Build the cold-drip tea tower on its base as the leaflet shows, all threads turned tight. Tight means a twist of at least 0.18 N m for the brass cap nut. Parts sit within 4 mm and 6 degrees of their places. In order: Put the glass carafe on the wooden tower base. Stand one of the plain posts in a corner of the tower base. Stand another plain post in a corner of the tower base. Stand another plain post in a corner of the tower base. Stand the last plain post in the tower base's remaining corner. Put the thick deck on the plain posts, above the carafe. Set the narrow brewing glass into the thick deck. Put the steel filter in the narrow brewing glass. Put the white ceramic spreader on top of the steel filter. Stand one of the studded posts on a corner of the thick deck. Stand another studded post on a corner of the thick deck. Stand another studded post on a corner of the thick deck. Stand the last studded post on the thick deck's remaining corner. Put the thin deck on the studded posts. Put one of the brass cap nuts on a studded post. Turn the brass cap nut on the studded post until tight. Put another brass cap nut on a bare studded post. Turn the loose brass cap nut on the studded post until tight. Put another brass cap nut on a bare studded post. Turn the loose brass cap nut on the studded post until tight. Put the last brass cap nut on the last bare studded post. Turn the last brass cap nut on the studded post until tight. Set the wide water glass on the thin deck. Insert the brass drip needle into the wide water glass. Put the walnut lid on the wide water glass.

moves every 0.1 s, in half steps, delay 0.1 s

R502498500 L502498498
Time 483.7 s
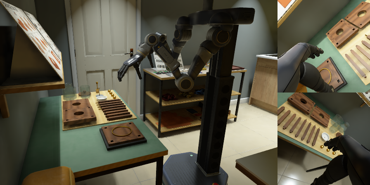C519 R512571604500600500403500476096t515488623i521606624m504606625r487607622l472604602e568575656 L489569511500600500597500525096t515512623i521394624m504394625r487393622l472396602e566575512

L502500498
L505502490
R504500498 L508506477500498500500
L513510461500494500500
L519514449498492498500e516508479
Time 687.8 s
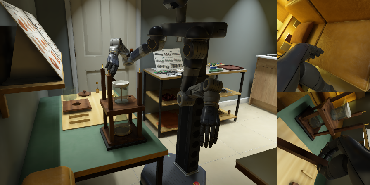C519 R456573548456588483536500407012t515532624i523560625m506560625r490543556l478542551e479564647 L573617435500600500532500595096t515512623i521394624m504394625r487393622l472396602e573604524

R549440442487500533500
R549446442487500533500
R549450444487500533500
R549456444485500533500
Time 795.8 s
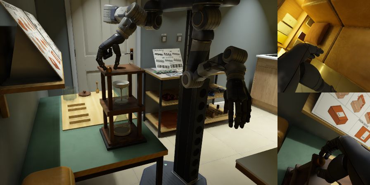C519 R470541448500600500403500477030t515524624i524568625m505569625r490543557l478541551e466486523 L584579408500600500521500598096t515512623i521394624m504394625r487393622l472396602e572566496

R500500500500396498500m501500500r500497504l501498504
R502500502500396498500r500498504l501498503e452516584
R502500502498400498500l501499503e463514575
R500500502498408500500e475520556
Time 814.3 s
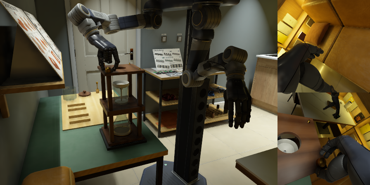C519 R469542448500600500594500465032t515523624i524571626m506570625r490541566l479539560e463498527 L584579408500600500521500598096t515512623i521394624m504394625r487393622l472396602e572565497

R502500500
hold
hold
hold
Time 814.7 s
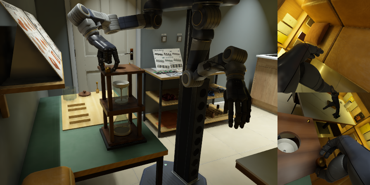C519 R469542448500600501593501464032t515523624i524571626m506570625r490541566l479539560e463498527 L584579408500600500521500598096t515512623i521394624m504394625r487393622l472396602e573565497

R502500504498500500500t500505500i500494500m500495500
hold
R500500504t500505500i500494500m500495500
Rt500505500i500494500m500495500
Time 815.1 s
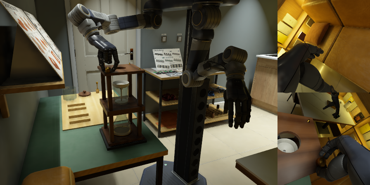C519 R469543448500600500593500464025t515526624i524566626m506567625r490541566l479539560e463498527 L584579408500600500521500598096t515512623i521394624m504394625r487393622l472396602e573565497

Rt500505500i500494500m500495500
R502500504500502500500t500504499i500497499m500498499
R502500504500510500500t501513496i499494497m500496497r500500498l500501498
R502500504500526500500t502521493i498491496m500492496r500500497l501500497
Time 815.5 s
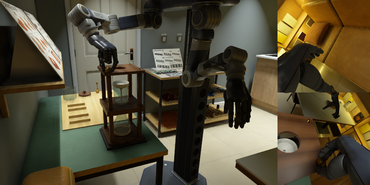C519 R469543448500600500593500463020t515528625i524563626m506563625r490541566l479539559e462499528 L584579408500600500521500598096t515512623i521394624m504394625r487393622l472396602e573565497

R502498504500556500500t502523492i498489496m500490496r500500497l501501497
R502496504498582500500t503522492i498488496r500500497l501501497e453518582
R502496502498592500500m499490496r500500497
R504496502498592498500r500500497l500500498e470490562
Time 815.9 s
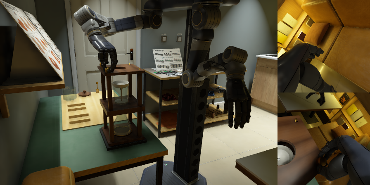C519 R469543448499600500572501431017t514531624i524562625m507563625r490541562l479540556e455502540 L584579408500600500521500598096t515512623i521394624m504394625r487393622l472396602e573566496

R504494500498588498500t504521493m499489496r500500497l500500498
R502494498498582500500
R502496498500580498500r500501497l500501498
R502494500500582498500
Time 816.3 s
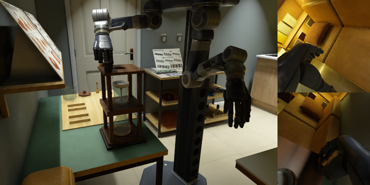C519 R469543448499600500514500401017t514530624i524562625m506563625r490541559l479540553e450498550 L584579408500600500521500598096t515512623i521394624m504394625r487393622l472396602e573566496

R502494502500582500500
R502494502500584500500m500490496r500501499l500501499
R502496502500594500500
R504496502500604500500e539478421
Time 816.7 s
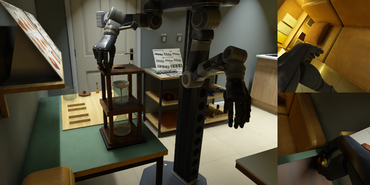C519 R469543448500600500454500411017t514530624i524562625m505563625r490542557l478541552e452491546 L584579408500600500521500598096t515512623i521394624m504394625r487393622l472396602e573566496

R504498502500608500500t505522492r499501499
R504498504500610500500e560496409
R502498504502610500500
R500498502502606500500
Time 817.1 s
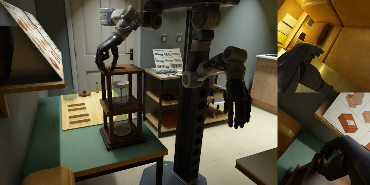C519 R469543448501600498404500471017t514531624i524562625m506563625r490543556l478542551e461488528 L584579408500600500521500598096t515512623i521394624m504394625r487393622l472396602e573566496

R502498504502598500500e577514425
R501500506502584498500
R501500506502548498500
R501498506
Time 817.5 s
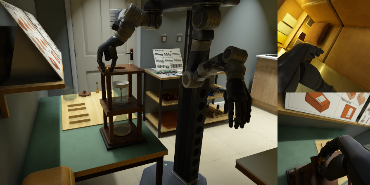C519 R469543448500600499409500542017t514531624i524563625m506563625r490543556l478542551e476491513 L584579407500600500521500598096t515512623i521394624m504394625r487393622l472396602e573566496

hold
hold
hold
hold
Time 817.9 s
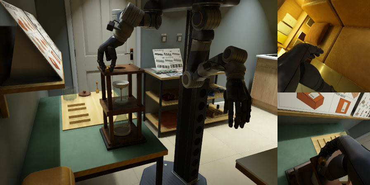C519 R469543448500600500412500548017t515531624i524563625m506563625r490543556l478542551e478491512 L584579408500600500521500598096t515512623i521394624m504394625r487393622l472396602e573566496

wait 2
Rt505520493
Rt502510497i499494498m500495498
R500496504500496500500t499500500i500501500m500501500
R501492506500486500500t500499500i500502500m500502500
